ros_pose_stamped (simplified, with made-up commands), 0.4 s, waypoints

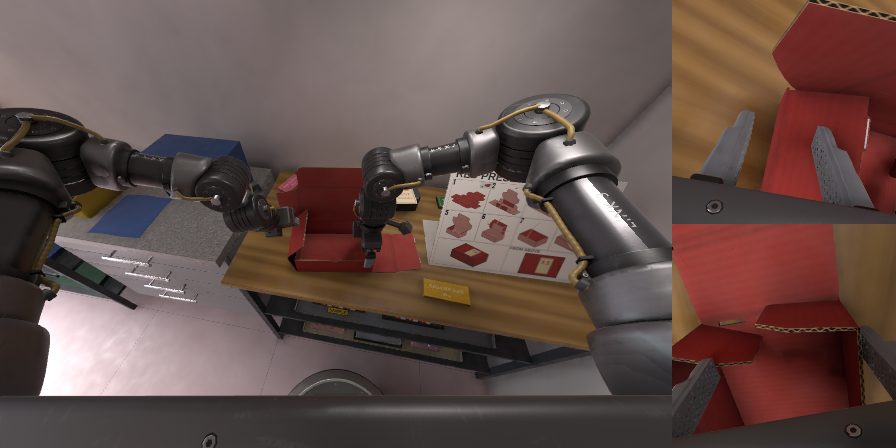R 507 -91 73, 13 0 -99, -99 0 -13, 110. L 558 144 117, 56 -18 -81, 0 -98 22, 48. Base. Head 0 50. Camera 126 -1 627, 64 0 -77, 0 -100 0
right_pose: {position: {x: 0.5069, y: -0.0915, z: 0.0727}, orientation: {x: -0.706, y: 0.705, z: -0.047, w: 0.044}}
right_gripper: {position: 0.1100}
left_pose: {position: {x: 0.5577, y: 0.1442, z: 0.1175}, orientation: {x: 0.951, y: 0.035, z: 0.290, w: 0.105}}
left_gripper: {position: 0.0476}
base: {forward: 0.0000, left: 0.0000, turn_left: 0.000}
head: {pan: -0.001, tilt: 0.872}

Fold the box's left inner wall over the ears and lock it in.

right_pose: {position: {x: 0.5082, y: -0.0917, z: 0.0732}, orientation: {x: -0.708, y: 0.704, z: -0.037, w: 0.034}}
right_gripper: {position: 0.1096}
left_pose: {position: {x: 0.5595, y: 0.1117, z: 0.1042}, orientation: {x: 0.950, y: 0.036, z: 0.292, w: 0.101}}
left_gripper: {position: 0.0918}
base: {forward: 0.0000, left: 0.0000, turn_left: 0.001}
